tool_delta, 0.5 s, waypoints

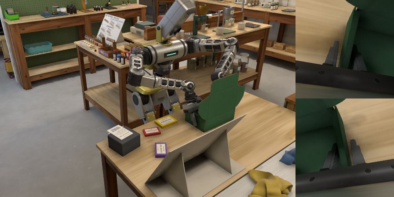R 265 811 1283, 25 90 -36, -82 0 -57, 26. L 454 812 1412, 25 90 -36, -82 0 -57, 26. Base. Camera 842, 0 46 89, 100 1 0

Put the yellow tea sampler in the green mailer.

R501500416500500500500 L499499416500500500500 B500500500
